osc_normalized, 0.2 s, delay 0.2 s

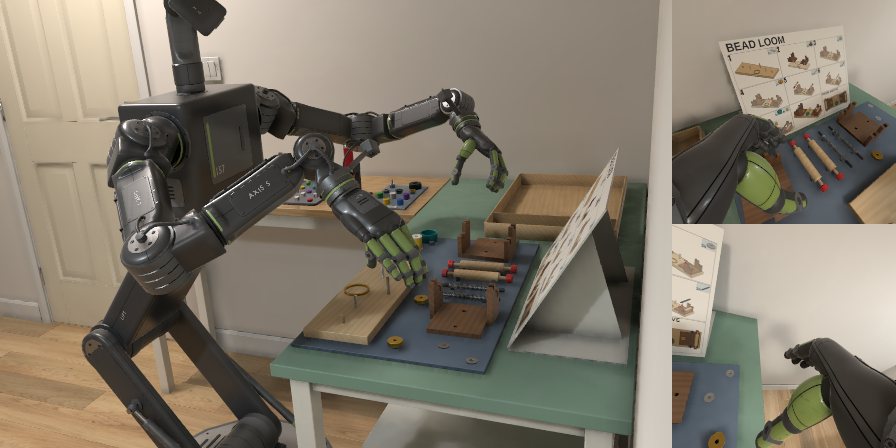R 563 -263 189, 17 12 -98, 88 -46 10, 96, tips 15 -12 123, 21 106 124, 4 106 125, -13 107 122, -28 104 102. L 565 261 186, -14 -57 -81, -98 22 2, 71, tips 15 -3 124, 21 -89 126, 4 -91 125, -12 -91 122, -28 -95 107. Base. Camera 927 -1214 608, -41 85 -31, 91 41 -9

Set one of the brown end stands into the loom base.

[0.047, -0.111, -0.039, 0.079, -0.119, 0.032, -1.00, 0.000, 0.000, 0.000, 0.000, 0.000, 0.000, 0.000, 0.000, 0.000, 0.000, 0.000, 0.000, 0.000, 0.000, 0.000, 0.082, 0.019, -0.062, 0.002, -0.007, 0.006, 0.23, 0.000, -0.033, 0.000, 0.000, 0.049, 0.000, 0.000, 0.048, 0.000, 0.000, 0.048, 0.000, 0.001, 0.056, 0.001, 0.000, 0.000, 0.000]
